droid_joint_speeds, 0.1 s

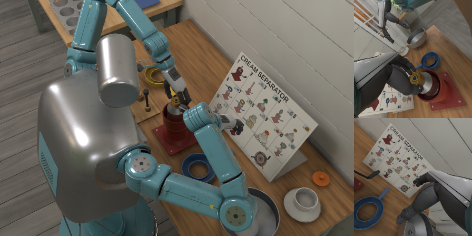R joints 103 58 -38 141 88 -115 73, 420 -239 263, 0 0 -100, 100 0 0, 96, tips 15 -12 123, 21 106 124, 4 106 125. L joints 163 28 -120 128 126 -29 8, 389 5 220, -1 0 -100, -27 96 0, 44, tips 16 -18 124, 22 -77 125, 4 -76 125. Torso joints 130. Base. Camera -68 -804 1333, 30 53 -80, 86 -51 -1

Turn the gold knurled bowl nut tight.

[0.01, -0.01, 0.00, 0.00, 0.01, -0.01, 0.01, 0.00, 0.000, 0.000, 0.000, 0.000, 0.000, 0.000, 0.000, 0.000, 0.000, 0.13, -0.07, 0.19, 0.23, -1.50, -0.29, 2.54, 0.55, 0.000, 0.000, 0.000, 0.000, 0.000, 0.000, 0.000, 0.000, 0.000, -0.001, 0.000, 0.000, 0.00]
